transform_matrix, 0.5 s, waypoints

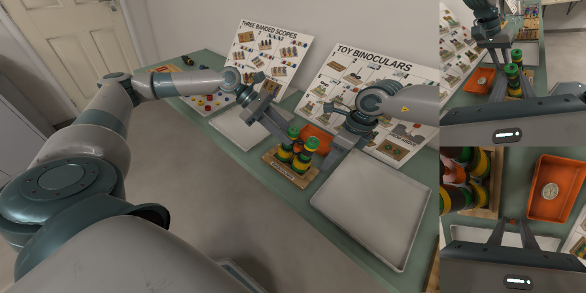R 623 -27 15, 0 0 -100, 98 -19 0, 38. L 558 112 112, 9 -87 -49, -99 -11 -1, 33. Base. Camera 118 50 496, 53 41 -74, 61 -79 0
right matrix: 0.191 0.982 0.003 0.623 0.982 -0.191 -0.001 -0.027 0.000 0.003 -1.000 0.015; gripper: 0.038
left matrix: 0.047 -0.994 0.094 0.558 -0.486 -0.105 -0.868 0.112 0.873 -0.005 -0.488 0.112; gripper: 0.033
base: 0.000 0.000 0.000

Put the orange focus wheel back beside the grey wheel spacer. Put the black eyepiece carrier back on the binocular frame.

right matrix: 0.191 0.982 0.003 0.623 0.982 -0.191 -0.001 -0.027 0.000 0.003 -1.000 0.014
left matrix: 0.051 -0.994 0.098 0.558 -0.494 -0.110 -0.862 0.113 0.868 -0.004 -0.497 0.101; gripper: 0.000
